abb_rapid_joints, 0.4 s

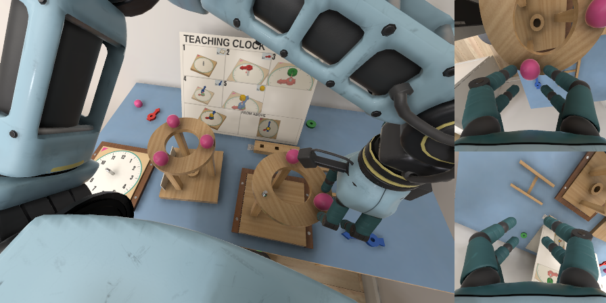R joints 129 42 -115 94 -62 91 94, 483 -202 250, 0 0 -100, -66 75 0, 40, tips 18 -29 131, 19 28 131, -19 27 130, -19 -28 131. L joints 132 -3 -99 104 -50 67 95, 264 -124 206, -1 -10 -99, 100 -4 0, 39, tips 19 27 131, 19 -28 131, -19 -27 130, -19 26 131. Torso joints 542. Head 21 58. Camera 117 23 517, 49 19 -85, 36 -93 0
T_ROB_R: MoveAbsJ [129.2,42.0,-114.9,93.6,-62.1,91.3,94.3], vmax, fine, tool0;
T_ROB_R: g_MoveTo 40.4;
T_ROB_R: Set_thumb [18.5,-28.6,130.6];
T_ROB_R: Set_index [18.6,28.1,130.9];
T_ROB_R: Set_middle [-18.6,27.1,130.3];
T_ROB_R: Set_ring [-18.6,-27.7,130.7];
T_ROB_L: MoveAbsJ [132.1,-2.7,-98.8,103.7,-50.1,66.8,94.6], vmax, fine, tool0;
T_ROB_L: g_MoveTo 38.9;
T_ROB_L: Set_thumb [18.9,27.5,130.9];
T_ROB_L: Set_index [18.6,-27.6,131.1];
T_ROB_L: Set_middle [-18.6,-26.7,130.5];
T_ROB_L: Set_ring [-18.6,26.4,131.1];
Set_torso [541.9];
Set_head [21.3,58.1];

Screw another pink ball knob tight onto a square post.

T_ROB_R: Set_thumb [18.5,-28.4,130.6];
T_ROB_R: Set_index [18.6,27.8,130.9];
T_ROB_R: Set_middle [-18.6,27.4,130.4];
T_ROB_R: Set_ring [-18.6,-28.0,130.8];
T_ROB_L: MoveAbsJ [132.2,-3.0,-98.9,103.4,-50.1,67.1,94.6], vmax, fine, tool0;
T_ROB_L: g_MoveTo 24.7;
T_ROB_L: Set_thumb [18.9,15.5,130.9];
T_ROB_L: Set_index [18.6,-15.6,131.1];
T_ROB_L: Set_middle [-18.6,-15.7,131.5];
T_ROB_L: Set_ring [-18.6,14.8,131.1];
